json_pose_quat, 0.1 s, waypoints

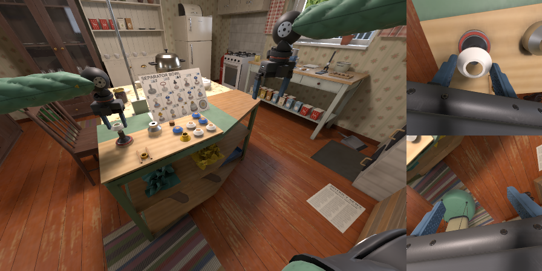R 602 -399 1054, 0 0 -100, 0 -100 0, 110. L 755 257 902, 0 0 -100, 0 -100 0, 59. Camera 140 -20 1262, 77 -18 -62, -23 -97 0
{"right": {"position": [0.602, -0.399, 1.054], "rotation": [0.001, -1.000, 0.000, 0.001], "gripper": 0.110}, "left": {"position": [0.755, 0.257, 0.902], "rotation": [0.001, -1.000, 0.000, 0.000], "gripper": 0.059}}

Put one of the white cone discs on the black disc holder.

{"right": {"rotation": [0.001, -1.000, -0.001, 0.001]}, "left": {"position": [0.755, 0.257, 0.851], "rotation": [0.001, -1.000, -0.001, 0.001], "gripper": 0.053}}
